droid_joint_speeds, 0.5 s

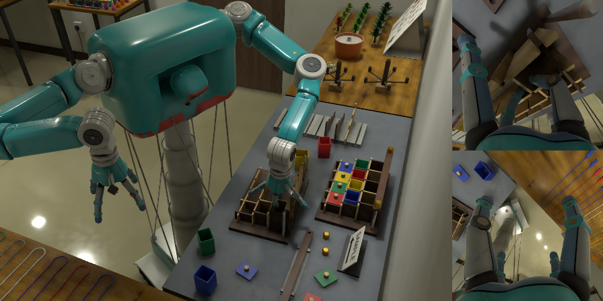R joints 34 86 -23 128 -85 98 26, 328 -384 330, -1 -1 -100, -91 -41 1, 126, tips 0 -73 123, 72 0 123, 0 72 123, -72 0 123. L joints 70 23 -88 76 -102 71 8, 441 71 83, -5 1 -100, 48 -88 -3, 13, tips 0 13 123, 91 0 113, 0 -13 124, -91 0 113. Torso joints 530. Base. Camera 1079 -621 1045, -62 48 -62, 65 76 -5

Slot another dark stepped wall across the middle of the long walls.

[0.00, 0.00, 0.00, 0.00, 0.00, 0.00, 0.00, 0.00, 0.000, 0.000, 0.000, 0.000, 0.000, 0.000, 0.000, 0.000, 0.000, 0.000, 0.000, 0.000, 0.08, 0.12, 0.04, 0.19, 0.05, 0.09, 0.03, 0.85, 0.000, 0.003, 0.000, 0.006, 0.000, -0.006, 0.000, -0.003, 0.000, -0.006, 0.000, -0.006, 0.000, 0.000, 0.000, 0.000]
